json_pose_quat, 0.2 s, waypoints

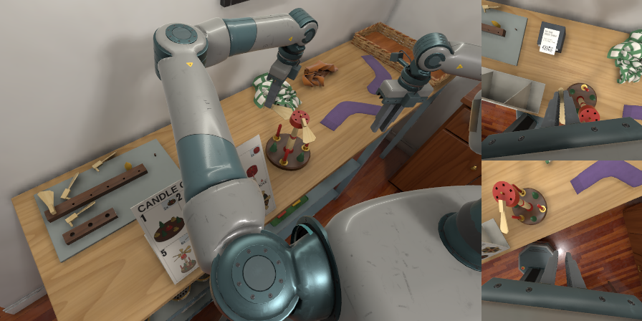R 497 -289 296, -1 0 -100, -4 -100 0, 19. L 652 31 286, 4 12 -99, 79 -61 -5, 11. Base. Camera -1 299 885, 57 -17 -80, -18 -98 9
{"right": {"position": [0.497, -0.289, 0.296], "rotation": [0.000, 1.000, -0.020, -0.004], "gripper": 0.019}, "left": {"position": [0.652, 0.031, 0.286], "rotation": [0.048, -0.897, -0.436, -0.044], "gripper": 0.011}, "base": [0.000, 0.000, 0.000]}

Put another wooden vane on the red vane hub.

{"left": {"position": [0.638, -0.054, 0.289], "rotation": [0.020, -0.887, -0.461, -0.020], "gripper": 0.000}}
